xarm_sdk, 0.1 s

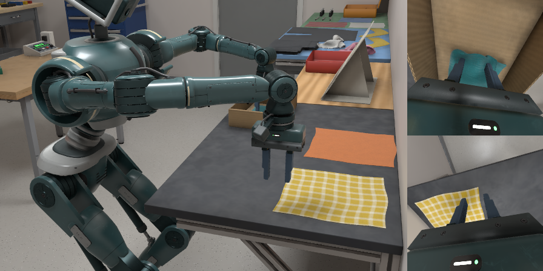R 598 -205 882, 0 0 -100, -100 -1 0, 38. L 400 456 798, 0 0 -100, -100 6 0, 46. Base. Camera 800 -1125 1358, -35 86 -37, 93 37 -4
right.set_servo_cartesian([598.3, -204.5, 882.0, 179.9, 0.1, -89.4])
right.set_gripper_position(291)
left.set_servo_cartesian([399.6, 455.8, 798.5, 179.9, -0.1, -93.5])
left.set_gripper_position(357)
base.move(0.0, 0.0, 0.0)

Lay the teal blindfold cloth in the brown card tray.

right.set_servo_cartesian([598.5, -204.4, 881.9, 179.9, 0.1, -89.4])
left.set_servo_cartesian([399.7, 455.8, 805.5, 179.8, -0.2, -93.5])
